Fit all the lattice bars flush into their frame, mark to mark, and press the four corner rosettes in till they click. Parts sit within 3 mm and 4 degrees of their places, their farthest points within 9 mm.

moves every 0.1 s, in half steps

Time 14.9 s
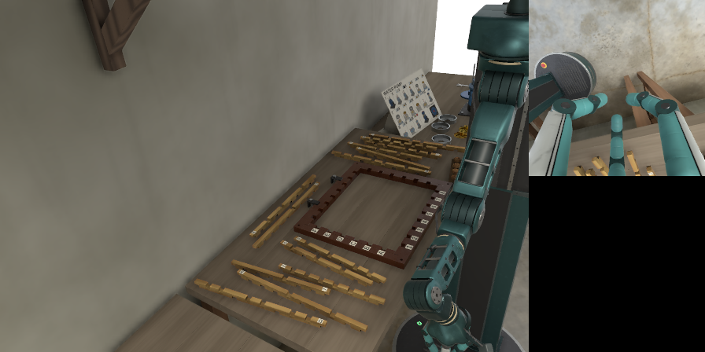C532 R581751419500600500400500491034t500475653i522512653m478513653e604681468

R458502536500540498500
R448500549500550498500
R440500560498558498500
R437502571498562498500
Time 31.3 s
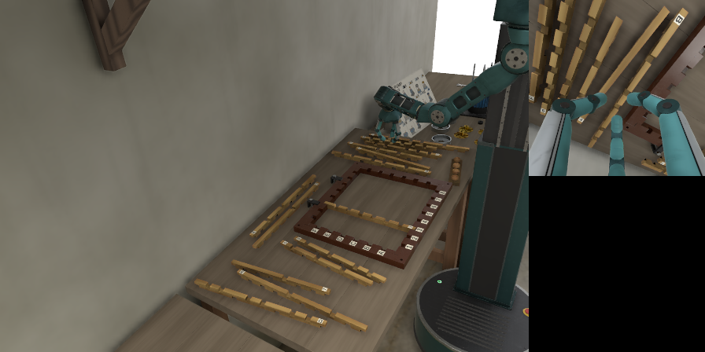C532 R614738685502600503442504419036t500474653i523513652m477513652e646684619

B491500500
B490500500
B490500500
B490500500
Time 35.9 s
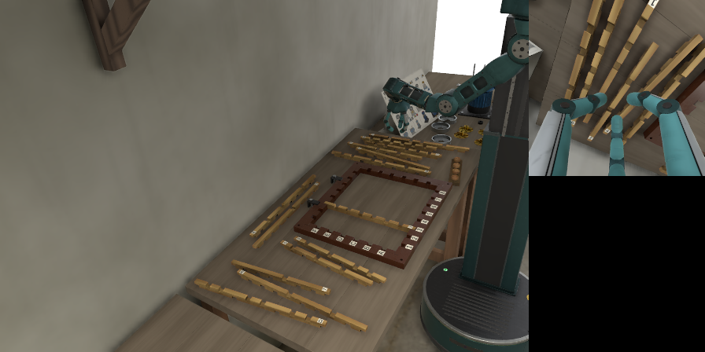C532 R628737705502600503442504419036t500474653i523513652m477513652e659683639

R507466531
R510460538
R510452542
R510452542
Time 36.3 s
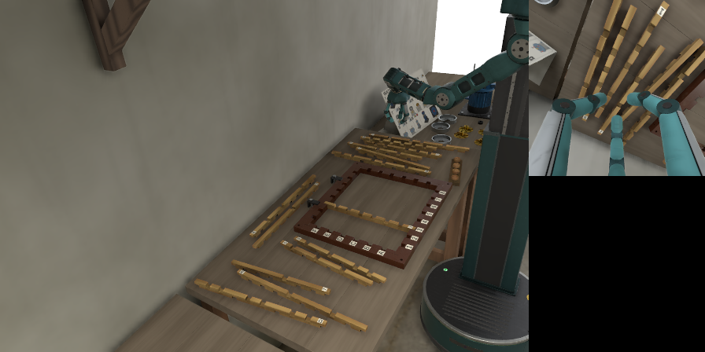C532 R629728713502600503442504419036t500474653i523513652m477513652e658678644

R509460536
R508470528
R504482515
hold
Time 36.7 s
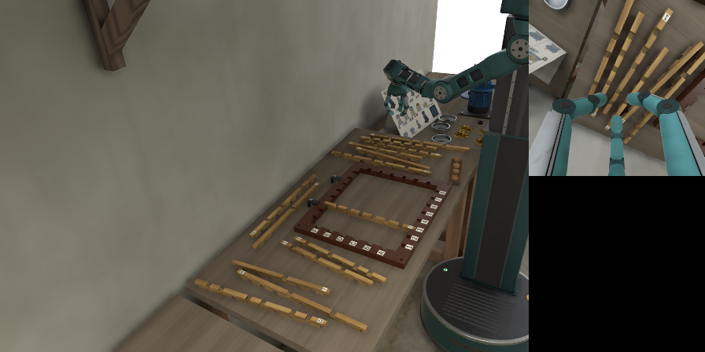C532 R631723718502600503442504419036t500474653i523513652m477513652e657674649

hold
R500500500
R500508500e500508500
R500520500e500522500
R500536500e500538500
R500548500e500546500
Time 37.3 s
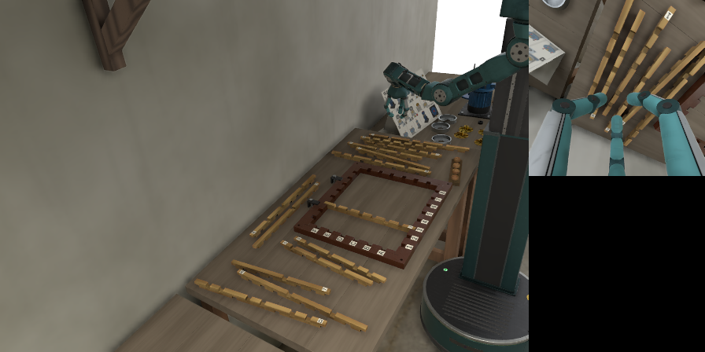C532 R631727718502600503442504419036t500474653i523513652m477513652e657678649

R500558500e500548498
R500554500e500546500
R500550500e500546500
R500546500e500546500
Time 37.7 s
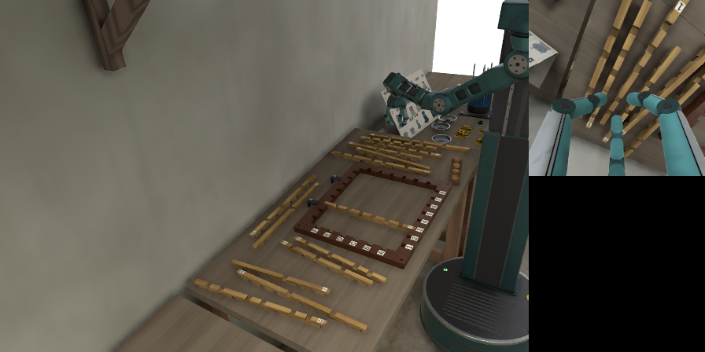C532 R631738718502600503442504419036t500474653i523513652m477513652e658687649

R500542498e500546500
R500542498e500544500
R500542500e500542500
R500542500e500542500
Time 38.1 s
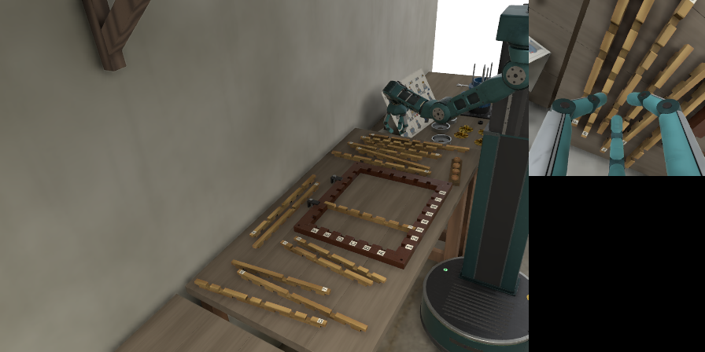C532 R631748718502600503442504419036t500474653i523513652m477513652e658696649

R500536500e500542500
R500526500e500538500
hold
hold
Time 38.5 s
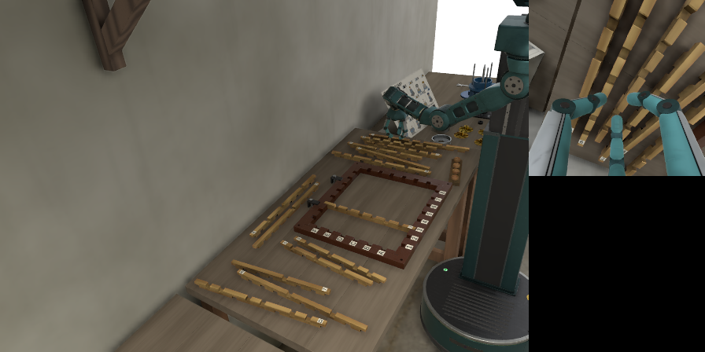C532 R631753718502600503442504419036t500474653i523513652m477513652e657704649

hold
hold
hold
R504506513498494502500
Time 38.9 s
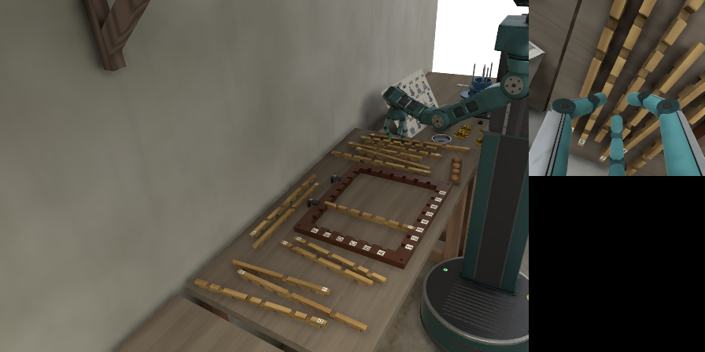C532 R631753718502600503442504419036t500474653i523513652m477513652e657703649

R509512524495488503500
R508522526495488503500
R506530517495492503500
R503524509
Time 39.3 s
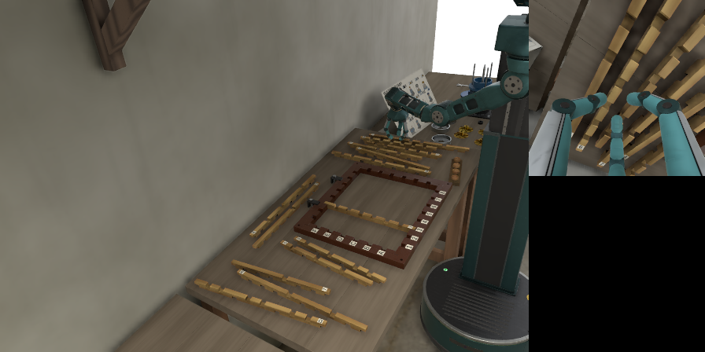C532 R632758722500600499448499415036t500474653i523513652m477513652e659701652

hold
hold
hold
hold
R500514498
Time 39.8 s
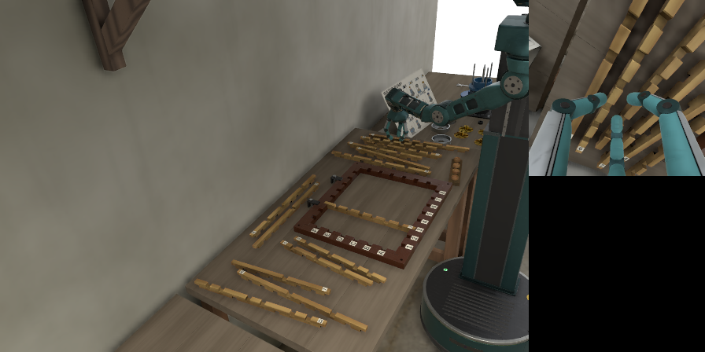C532 R632758723500600500448500415036t500474653i523513652m477513652e659700652

R499528496
R499536496502500498500
R498532498t500503500i498499500m502499500
R500524500t500505500i496498500m504498500
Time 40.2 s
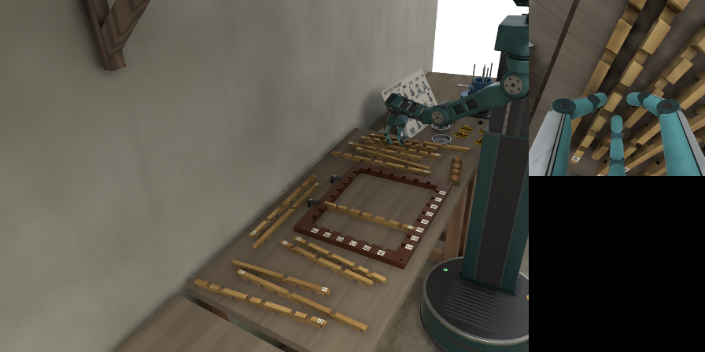C532 R632764722500600500448501415036t500474653i523513652m477513652e659701652

R500514502t500505500
Rt500505500i496498500m504498500
R500502498t500506500i496498500m504498500
Rt500506500i496498500m504498500
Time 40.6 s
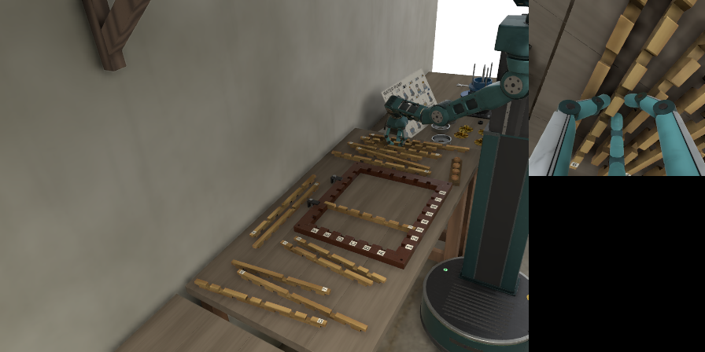C532 R632766722501600501448501415025t500480653i519511652m482511652e658700652

Rt500502499i499499499m501499499
R498502498t500514493i484490491m516491491
R498502498t500526484i469482478m530483478
R498500498t500534477i463479469m537479469
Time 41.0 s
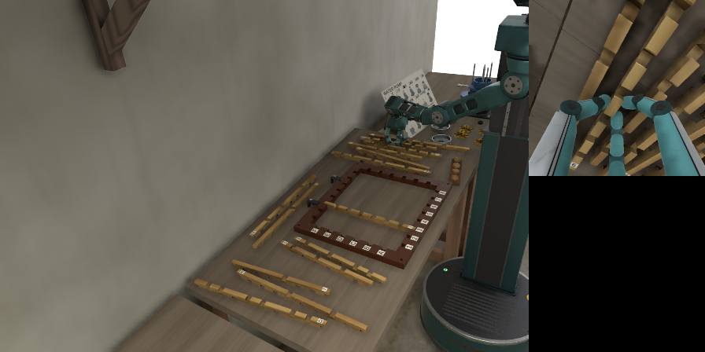C532 R631766722501600501448501415015t500480653i512507650m488507649e658701652

Rt500536475i470482474m530483475
Rt500538475i477486480m522486481
Rt500538476i475485476m525485477
hold
hold
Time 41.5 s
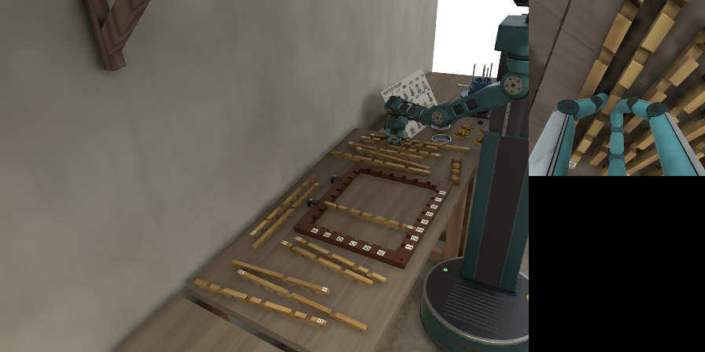C532 R631766721501600501448501415008t500477654i506504647m494504647e658701652

R500482500
R498462498500502502500
R491442495498508502500
R484436485495518503500
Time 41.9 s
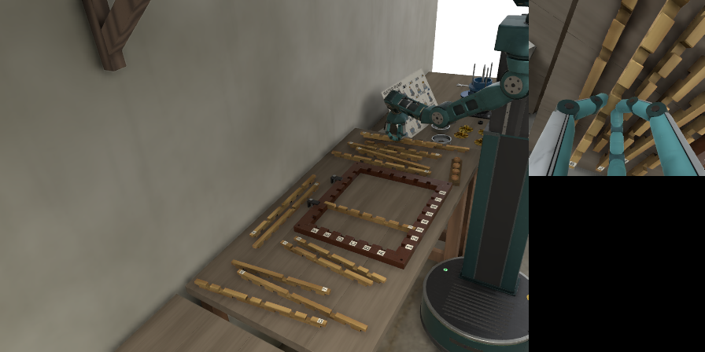C532 R630758721500600500445499417008t500477654i506504647m494504647e658701651

R466448473491534507500
R450474458486550510500
R439492450486560514500
R435498450487564516500
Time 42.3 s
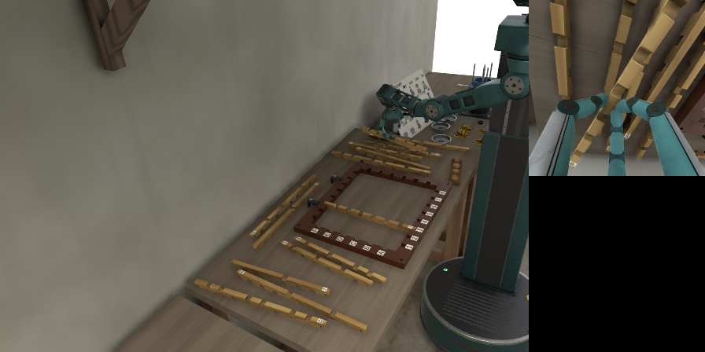C532 R621753713492599494423490437008t500477654i506504647m494504647e652694653

R435500452489566519500
R434500454491566519500
R436500458493566517500
R431500459496566516500
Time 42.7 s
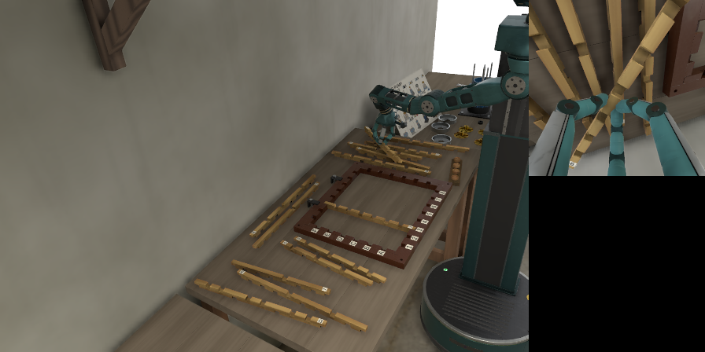C532 R605753703475597496405475485008t500477654i506504647m494504647e647688653

R431500459500566514500
R431500459500566514500
R432500457502566512500
R434498454503568509500
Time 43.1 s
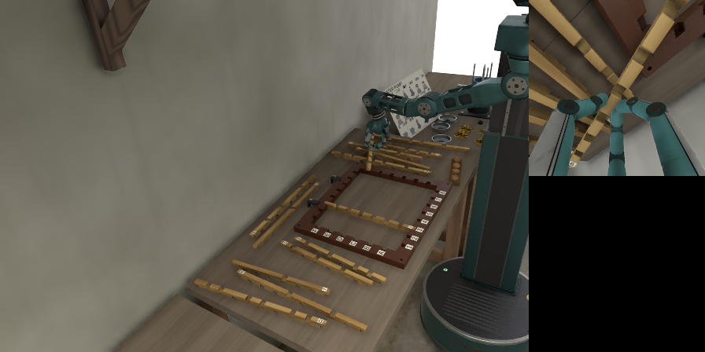C532 R593753696468594509409467523008t500477654i506504647m494504647e642687648

R437500448501568506500
R442500445501568504500
R446500439502568502500
R452498432500568500500
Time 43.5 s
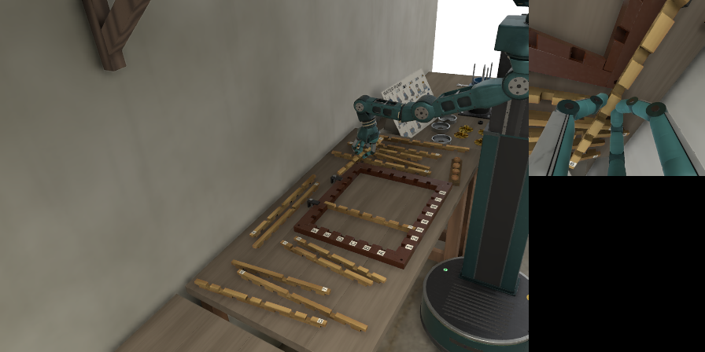C532 R579753683475593527435464566008t500477654i506504647m494504647e636688641

R459498425496568499500
R466500420494568499500
R474500415494568497500
R483500410492568497500
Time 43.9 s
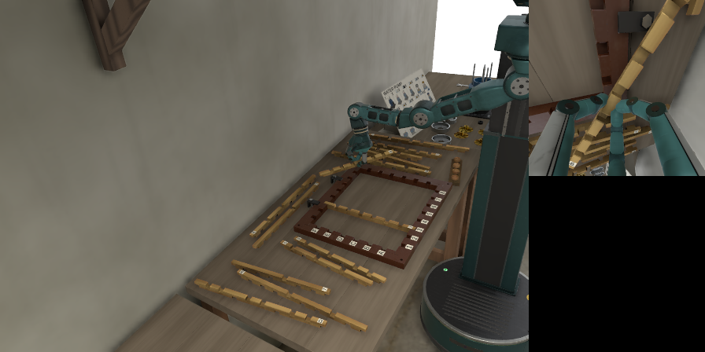C532 R573753666491594532472467590008t500477654i506504647m494504647e631689633

R494500404488566498500
R505500400484566500500
R522500396480566501500
R539500391477564505500
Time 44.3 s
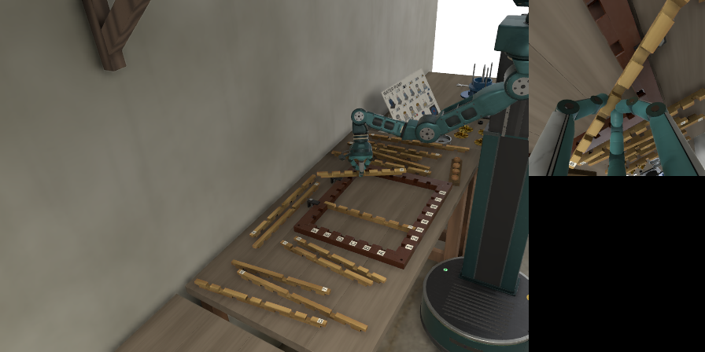C532 R575753645504598521517479596008t500477654i506503647m494503647e634701623

R557500391475558506500
R568500397474554508500
R568504411476546511500
R562510426480536509500
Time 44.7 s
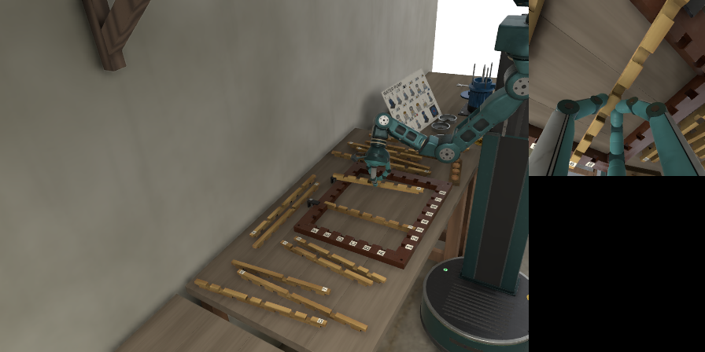C532 R588754624501600503550496586008t500477654i506503647m494503647e650719614

R542522450487526506500
R525530471493516505500
R510524487
hold
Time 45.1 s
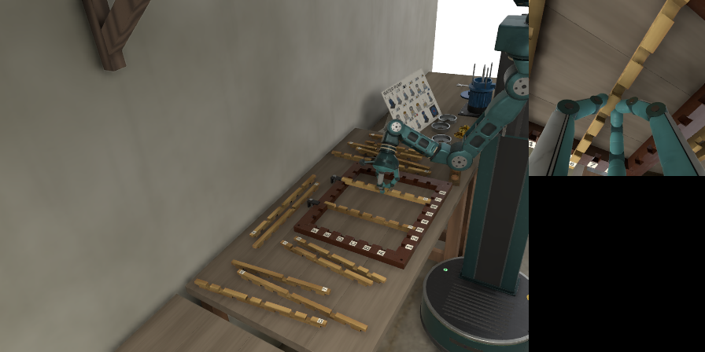C532 R593759618498600499558502581008t500477654i506503647m494503647e660726610

hold
hold
hold
R500502502496500501500
R502506502493500503500
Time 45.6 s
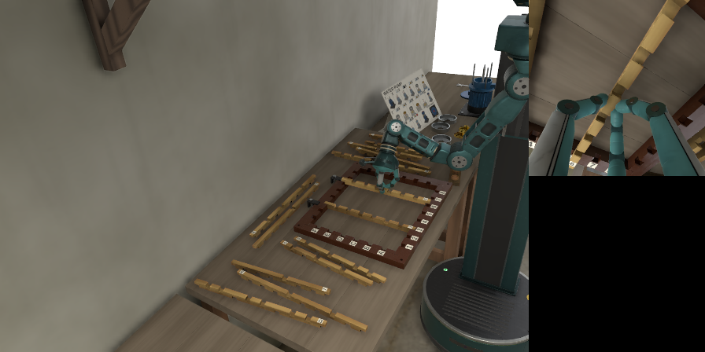C532 R593759618498600498558503581008t500477654i506503647m494503647e660726610

R502512502
R502518502
R500522500
R500522500
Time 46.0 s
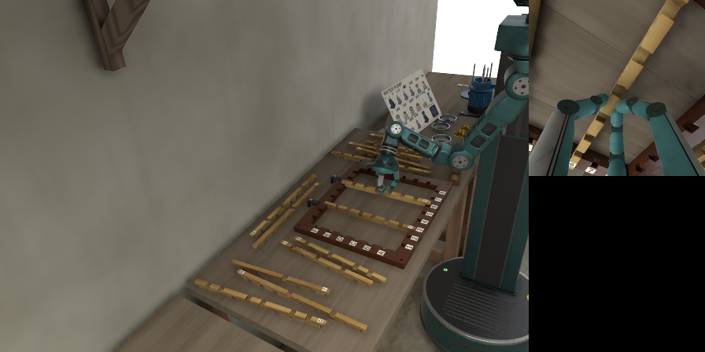C532 R593762619497600496558505581008t500477654i506503647m494503647e662727610

R500522500
R500520500
R500514500
hold
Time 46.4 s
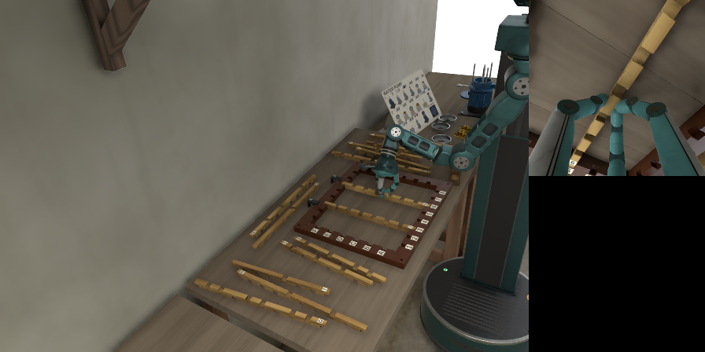C532 R593765619497600496558505581008t500477654i506503647m494503647e663727610

hold
hold
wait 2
R500510500
R500514500
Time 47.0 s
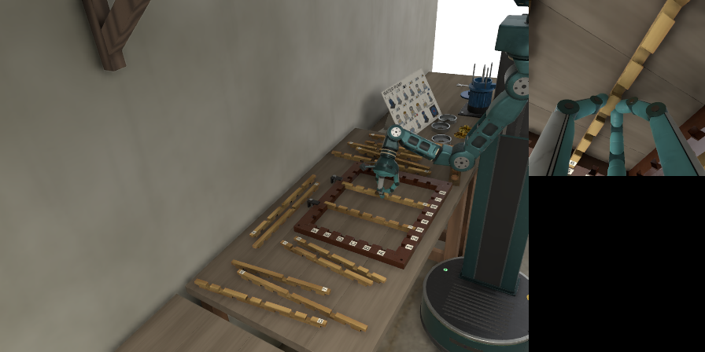C532 R593765619497600496558505581008t500477654i506503647m494503646e663727610

R500516500
R500516500
hold
R500514500500500498500t500530484i480489484m520489484
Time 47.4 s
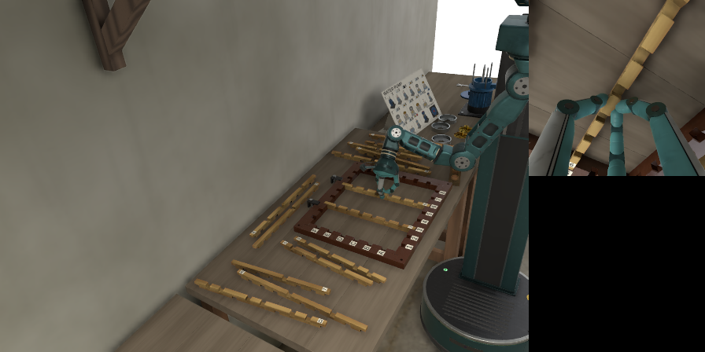C532 R593766619496600496558506581008t500477654i506503647m494503646e663727610

R500508500t500511496i493496495m507496495
R500502500t500499500i501500500m499500500
R498500500t500499500i501501500
Rt500498500i502501500m498501500
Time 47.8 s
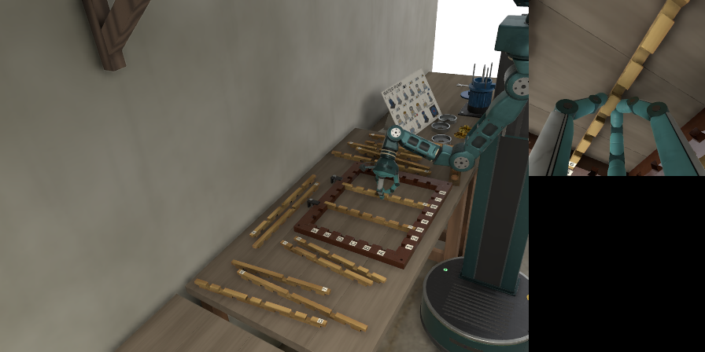C532 R593766619497600496558505581012t500475654i507504647m493504647e663727610

R498500498i502501500m498501500
R498498498t500496499i507504501m493504501
R498496498t500498499i512507504m488507504
R498490498t500500499i514508505m486508505
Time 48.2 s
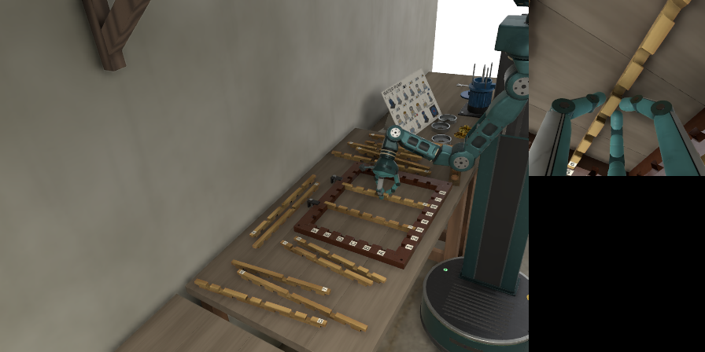C532 R593766618497600496558505581020t500472653i512507648m489507647e662727609

R500478498t500502499i509505504m491505504
R498464500i504502502m496502502
R486452502
R465448501t500501500
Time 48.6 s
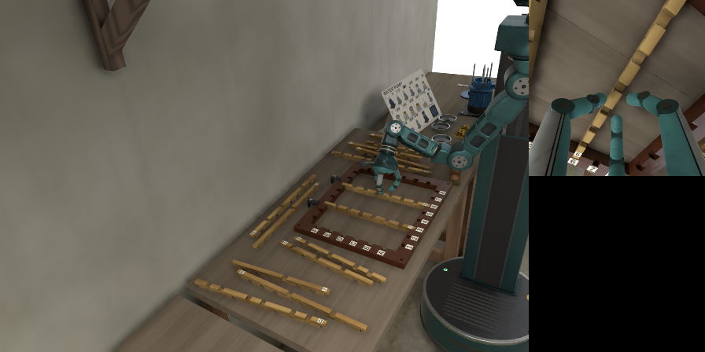C532 R592760618497600496558505581036t500473652i522513652m478513652e660726610

R435460502
R408478504
R402490505
R412496505
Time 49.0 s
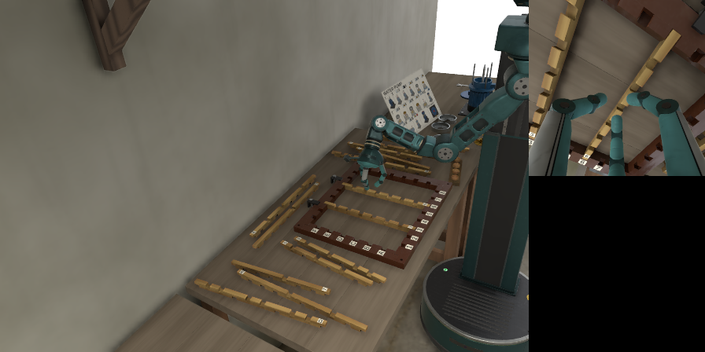C532 R578753619498600496558505581035t500474652i522513652m478513652e646716614

R433500502
R451500503
R473500502
hold
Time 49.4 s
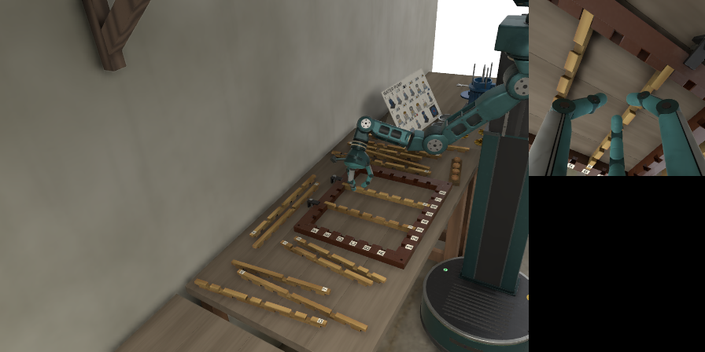C532 R565753620498600496558505581035t500474652i522513652m478513652e637708615

hold
hold
B502500500
B506500500
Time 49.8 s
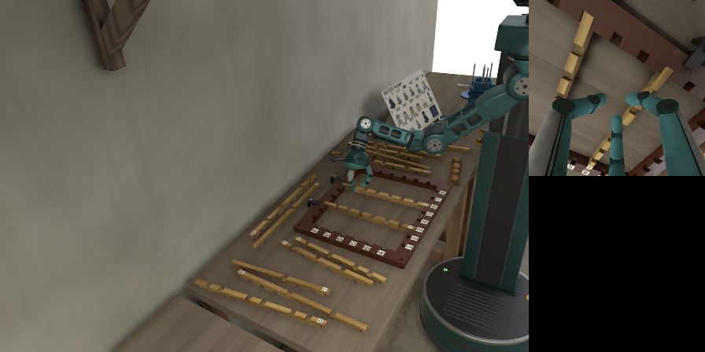C532 R564753620497600496558505581035t500474652i522513652m478513652e637708615

B513500500
B521500500
B529500500
B537500500
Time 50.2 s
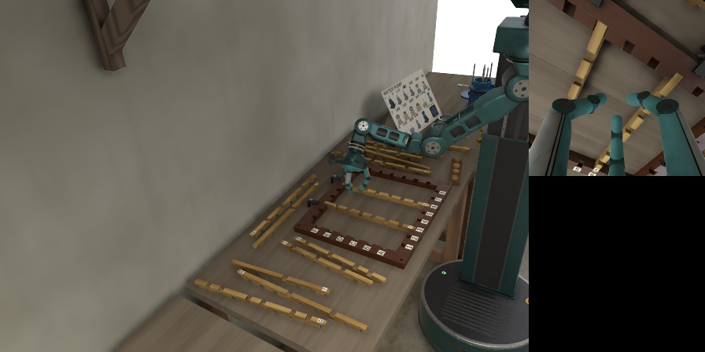C532 R560753614497600496558505581035t500474652i522513652m478513652e633709609

B543500500
B549500500
R498500498 B554500499
B560500499
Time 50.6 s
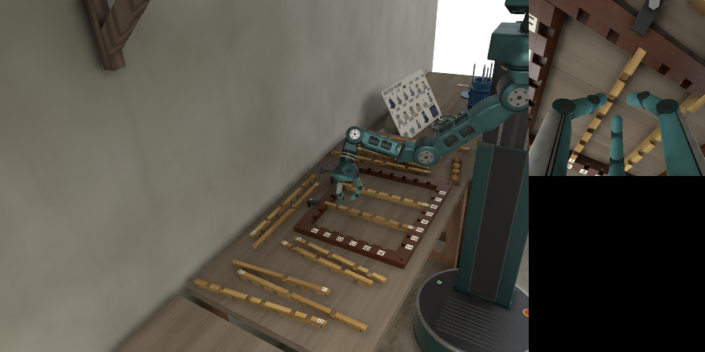C532 R549753598497600496558505581035t500474652i522513652m478513652e622709593

B564500499
B568500500
B571500500
B574500500
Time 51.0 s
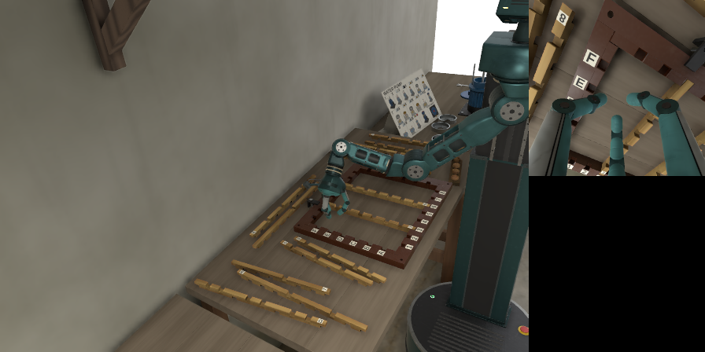C532 R535753578497600496558505581035t500474652i522513652m478513652e606708570

B576500500
B577500500
B577500499
B576500499
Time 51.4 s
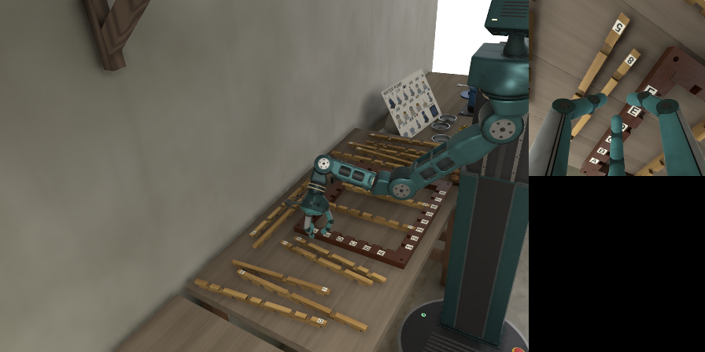C532 R517753553497600496558505581035t500474652i522513652m478513652e588708545

B575500499
B573500500
B570500500
B567500500
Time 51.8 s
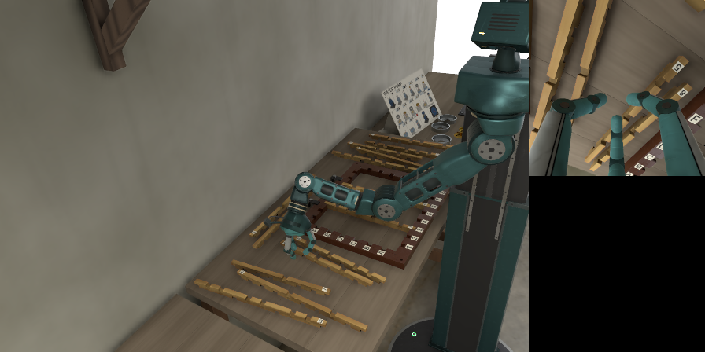C532 R497753525497600496558505581035t500474652i522513652m478513652e570708520

B563500500
B558500500
B552500500
B547500499
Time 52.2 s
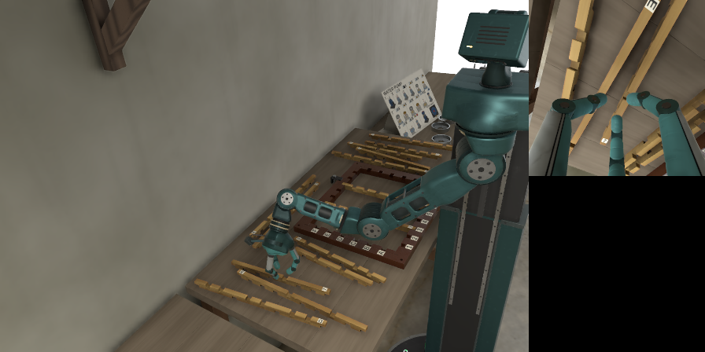C532 R484753507497600496558505581035t500474652i522513652m478513652e556708501

B541500499
B534500500
B526500500
B520500500
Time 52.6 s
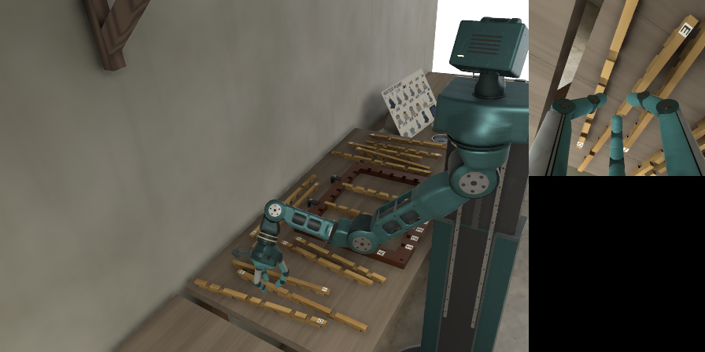C532 R474753494497600496559505581035t500474652i522513652m478513652e547708489

B512500500
hold
hold
hold
